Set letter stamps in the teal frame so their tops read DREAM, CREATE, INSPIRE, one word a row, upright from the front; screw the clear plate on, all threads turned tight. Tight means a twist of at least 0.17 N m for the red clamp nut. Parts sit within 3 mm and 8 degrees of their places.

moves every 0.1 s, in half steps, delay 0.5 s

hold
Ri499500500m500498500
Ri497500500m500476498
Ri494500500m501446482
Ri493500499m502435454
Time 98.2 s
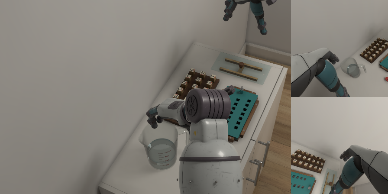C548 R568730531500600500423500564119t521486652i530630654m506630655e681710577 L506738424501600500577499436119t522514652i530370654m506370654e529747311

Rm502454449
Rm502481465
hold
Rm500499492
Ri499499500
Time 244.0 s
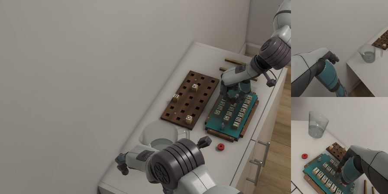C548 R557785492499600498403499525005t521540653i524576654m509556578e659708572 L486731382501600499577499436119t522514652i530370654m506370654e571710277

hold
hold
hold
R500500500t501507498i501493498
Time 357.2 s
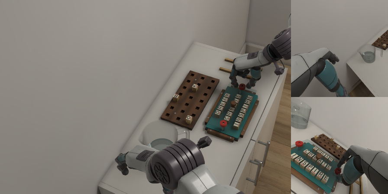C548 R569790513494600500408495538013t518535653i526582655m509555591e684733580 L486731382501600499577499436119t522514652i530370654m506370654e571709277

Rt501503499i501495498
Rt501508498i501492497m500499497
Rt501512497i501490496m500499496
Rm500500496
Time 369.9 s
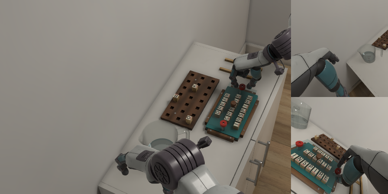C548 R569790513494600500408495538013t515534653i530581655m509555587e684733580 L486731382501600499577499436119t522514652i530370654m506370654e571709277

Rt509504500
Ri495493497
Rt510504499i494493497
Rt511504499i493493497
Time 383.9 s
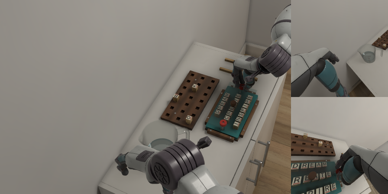C548 R568790512498600502457497590012t517540653i534570655m510573654e656728574 L486731382501600499577499436119t522514652i530370654m506370654e571709277

R502504504500516500500
R501500503500496500500
hold
hold
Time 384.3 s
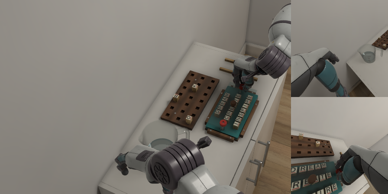C548 R568790512498600502465498594012t518540653i534570655m510573654e653724573 L486731382501600499577499436119t522514652i530370654m506370654e571709277

hold
hold
R502500501500500500500t512525492i497487495m498488495
R501500503500498500500t504507499i499496499m499496499e503486499
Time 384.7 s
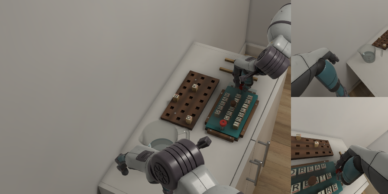C548 R568790512498600502466498594012t519540653i534570655m510573654e652723572 L486731382501600499577499436119t522514652i530370654m506370654e571708277

R501500503500496500500t500499500i500501500m501500500e504476498
R500500500501494498500m501501500e502470497
R502500501501494498500t501500500i500501500 L500500500
R500498500500494500500t501500500m500501500
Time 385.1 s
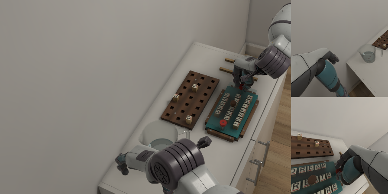C548 R568790512498600502466498594012t519540653i534570655m510573654e653723573 L486731382501600499577499436119t522514652i530370654m506370654e571708277

R500490500t501497499i499503499m500503499
R500480500t502494499i500510499m500508499
R495464490500494500500t502492500i500514499m499511500 L500500500
R486454473500486500500i499511500
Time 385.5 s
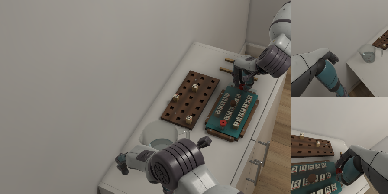C548 R568790512498600502462497592016t518537653i535572655m510575654e654719572 L486731382501600499577499436119t522514652i530370654m506370654e571709277

R471466447500472500500t501498501i499504500m500503501e471476482
R459486424500462500500t501501500e453482477
R452498413500456500500e446492474
R450500409500454500500e446494474
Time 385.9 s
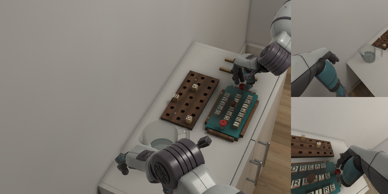C548 R568787512498600502460498591026t520533652i534579654m510580653e655717573 L486731382501600499577499436119t522514652i530370654m506370654e571709277

R451502410499454502500e447500472
R452500413499454502500e451518477
R456502418497456501500e456528480
R460510427497462501500
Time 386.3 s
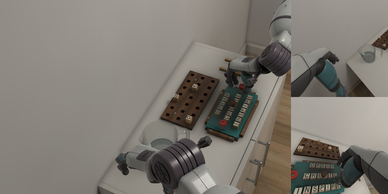C548 R562781499498600502440497580036t521530653i533586654m509586655e649712569 L486731382501600499577499436119t522514652i530370654m506370654e571709277

R471520447499472502500
R483534466499482502500
R492532486
R497524498
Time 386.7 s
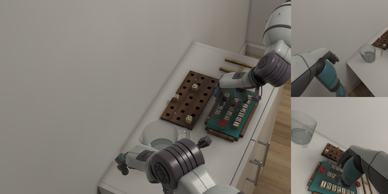C548 R551781480498600502417497556035t521530653i533586654m510586655e637712563 L486731382501600499577499436119t522514652i530370654m506370654e571709277

R500514500
R500508500
hold
hold
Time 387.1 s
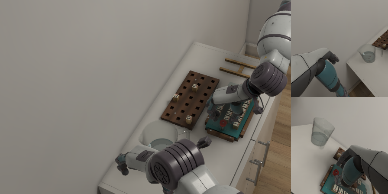C548 R546786470497600501408497540035t521530653i533586654m510586655e629718560 L486731382501600499577499436119t522514652i530370654m506370654e571709277

hold
R501506503t500503500i500497500m500496500
R501512503t500504500i500496500m500495500e500502500
Rt500504500i500496500m500494500e500498500
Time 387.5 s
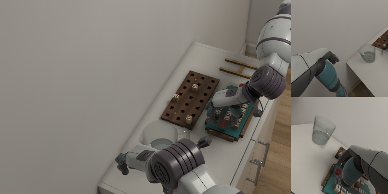C548 R546789470497600501408497540035t521530653i533586654m510586655e629721560 L486731382501600499577499436119t522514652i530370654m506370654e571709277

R500504500t500504500i500496500m500494500
Rt500504500i500496500m500494500
Rt500504500i500496500m500494500
Rt500504500i500495500m500494500
Rt500505500i500495500m499499500
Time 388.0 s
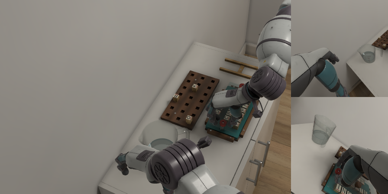C548 R546790470497600501408497540029t521533653i533583654m510582655e629721560 L486731382501600499577499436119t522514652i530370654m506370654e571709277

Rt500502500i500495500
Rt500501500i500498500
Rt501513497i499495498m500492497
Rt503526492i498489496m499486494
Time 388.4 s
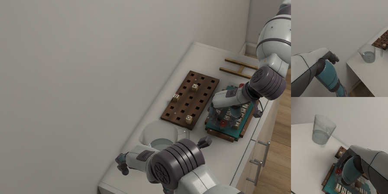C548 R546790470497600500408497540021t521535653i533578655m510575655e629721560 L486731382501600499577499436119t522514652i530370654m506370654e571709277

R500504500500508500500t504535487i497485494m499483492
R500504500500518500500i498485494
R499504502500526500500t504533487i497483493
R499504502502532501500
R499504502502534501500i497484494e465494472
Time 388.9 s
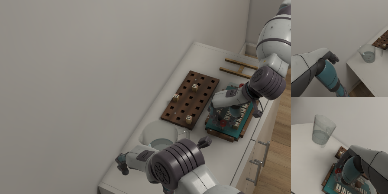C548 R546790470497600500408497540017t521537654i534574655m509573655e629721560 L486731382501600499577499436119t522514652i530370654m506370654e571709277

R499504502501536498500
R499504502501536498500
R501504503503536499500t509533487m499485493e464484467
R501504503502536501500e468462464
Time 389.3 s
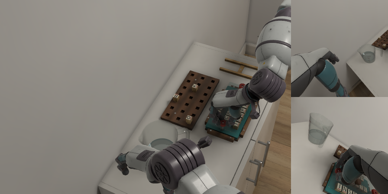C548 R546790470497600500413498550012t520539653i534573654m509570654e626721558 L486731382501600499577499436119t522514652i530370654m506370654e571709277

R501504503502536501500e470470465
R502504504501538498500e471472466
R502504504501536498500t514532488m498483492e474464466 Le500498500
R502504504501528498500e482468473
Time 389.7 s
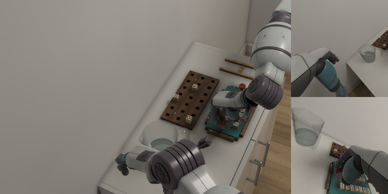C548 R546790470498600501428498570011t517540652i535572654m509571654e619721553 L486731382501600499577499436119t522514652i530370654m506370654e571709277

R502504504501520498500e488478481
R504504505500516500500t516532488e492482486
R504504505500514500500
R502504504501514498500t517533488e493486489
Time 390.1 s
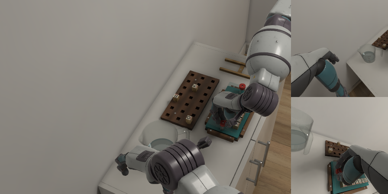C548 R546790470498600501448498586010t515540652i535571653m510572654e613715546 L486731382501600499577499436119t522514652i530370654m506370654e571709277

R502504504501514498500e492484486
R502504504501514498500t518533487m499482491e494480487
R504504505500514500500
R500500500500496500500e501510505
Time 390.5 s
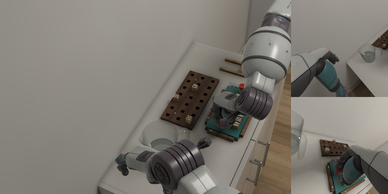C548 R546790470498600501462498592010t514540652i535570653m509572654e610709542 L486732382501600499577499436119t522514652i530370654m506370654e571710277

Rt519533486i496486494m497482491e504512509
hold
hold
hold
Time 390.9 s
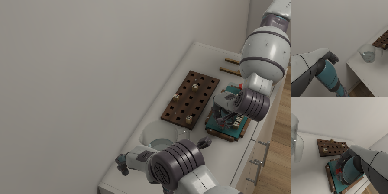C548 R546790470499600502469498595010t515540652i535570653m509572654e609705539 L486731382501600499577499436119t522514652i530370654m506370654e571709277

R501500503500500500500t510519495i497492497m500490496
R501500503500498500500t500502500i500499500m500499500
R499500502500496500500t499500500i500501500m500501500
R500500500500494500500t500500499
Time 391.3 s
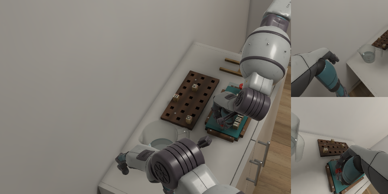C548 R546790470499600501467498594011t518540652i535571654m509572654e609706539 L486731382501600499577499436119t522514652i530370654m506370654e571710277

R502500501500494500500t501500499m500501499
R500498500500494500500i500501500
R500490500t500497500i500504500m500505500
R502476501t502494500i500510500m500509500
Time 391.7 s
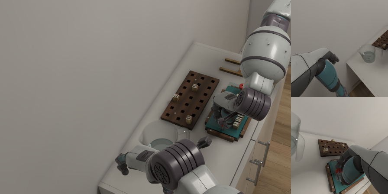C548 R546790470499600502465498594013t519539653i535572654m509572655e609706540 L486731382501600499577499436119t522514652i530370654m506370654e571710277

R503454502500496500500t503490500i499513500m500512500e518470509
R506436506498490499500t502490500i499512500m500512500e531456514
R522424522498484499500t501494501i499508501
R539422540500478500500
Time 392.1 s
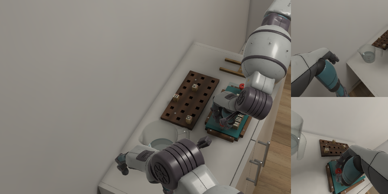C548 R546790470499600502461498592016t518537652i535573654m508574654e610706541 L486731382501600499577499436119t522514652i530370654m506370654e571710277

R553430555500474500500
R561440562498474499500m501501500e612474570
R563444566499476497500e621480571
R561444565499476497500e625486564
